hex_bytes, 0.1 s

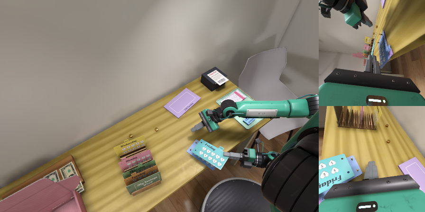R 122 909 528, -76 64 -14, -40 -29 87, 0. L 262 924 391, -97 7 22, 7 100 -4, 1. Base. Camera 983, -5 80 60, 100 6 0

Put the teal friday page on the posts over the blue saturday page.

7FC804802800800800FFF7FF807804800800800FFF800800800
